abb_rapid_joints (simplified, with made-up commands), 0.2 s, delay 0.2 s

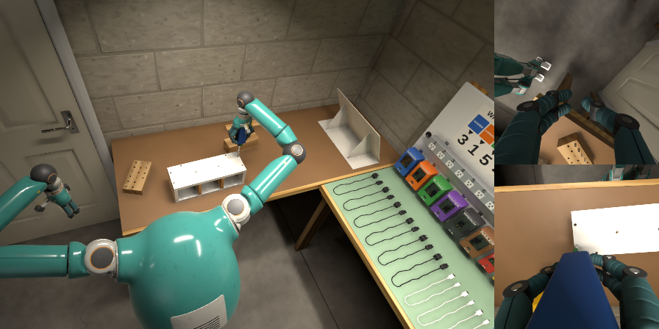R joints 120 99 -79 97 109 -106 -60, 436 -421 254, 0 -2 -100, 6 100 -2, 35, tips 0 -26 145, 12 25 146, -12 27 146. L joints 141 106 -106 127 -69 90 79, 357 338 178, 1 0 -100, 84 54 1, 14, tips 0 16 146, 12 -15 147, -12 -15 147. Torso joints 431. Base. Camera -402 70 1234, 54 -35 -77, -42 -90 12
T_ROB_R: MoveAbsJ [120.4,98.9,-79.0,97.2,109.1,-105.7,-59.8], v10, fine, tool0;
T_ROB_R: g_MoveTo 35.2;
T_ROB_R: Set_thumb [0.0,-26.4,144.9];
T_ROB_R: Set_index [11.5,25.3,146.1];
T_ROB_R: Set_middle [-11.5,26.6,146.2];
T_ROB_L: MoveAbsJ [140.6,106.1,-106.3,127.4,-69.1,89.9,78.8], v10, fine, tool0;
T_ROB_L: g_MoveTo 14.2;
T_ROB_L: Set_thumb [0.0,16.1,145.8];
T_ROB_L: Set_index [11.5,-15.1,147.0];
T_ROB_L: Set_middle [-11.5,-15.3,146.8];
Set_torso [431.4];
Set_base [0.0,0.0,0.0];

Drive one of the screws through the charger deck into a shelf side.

T_ROB_R: MoveAbsJ [119.3,99.4,-79.7,97.6,109.1,-104.0,-59.3], v40, fine, tool0;
T_ROB_R: g_MoveTo 20.6;
T_ROB_R: Set_thumb [0.0,8.6,127.5];
T_ROB_R: Set_index [11.5,-2.6,135.2];
T_ROB_R: Set_middle [-11.5,-3.3,134.3];
T_ROB_L: MoveAbsJ [140.7,105.8,-106.2,127.2,-69.0,89.9,78.9], v10, fine, tool0;
T_ROB_L: g_MoveTo 14.4;
T_ROB_L: Set_index [11.5,-15.1,147.1];
T_ROB_L: Set_middle [-11.5,-14.8,146.3];
